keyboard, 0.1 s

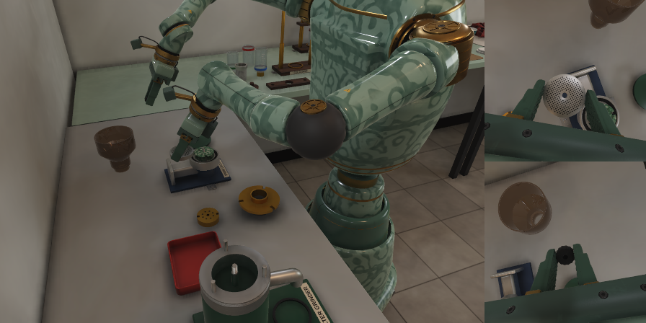R -274 431 962, -45 88 -15, -30 1 95, 24. L -156 469 747, -49 86 10, 20 0 98, 58. Base. Camera 604, -1 56 83, 100 1 0

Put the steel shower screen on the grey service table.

R> x6 L> a10 f10 s16 q2 x6
